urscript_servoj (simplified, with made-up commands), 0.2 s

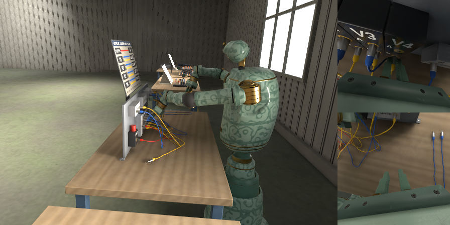R joints 39 90 -21 138 113 -89 53, 383 -327 1067, 39 16 -91, 38 -92 0, 25. L joints 85 -10 -92 55 71 -84 99, 620 -88 935, 57 1 -82, 1 -100 0, 13. Torso joints 331. Base. Camera 391 1470 1429, 6 -96 -27, -100 -8 4
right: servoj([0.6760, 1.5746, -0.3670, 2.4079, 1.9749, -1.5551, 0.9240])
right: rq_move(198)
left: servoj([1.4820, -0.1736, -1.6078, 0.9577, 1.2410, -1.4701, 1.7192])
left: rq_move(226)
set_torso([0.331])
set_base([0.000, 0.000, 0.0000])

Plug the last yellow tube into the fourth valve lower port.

right: servoj([0.6770, 1.5600, -0.3656, 2.4000, 1.9767, -1.5712, 0.9270])
left: servoj([1.4796, -0.1910, -1.6071, 0.8984, 1.2191, -1.4288, 1.6780])
left: rq_move(255)
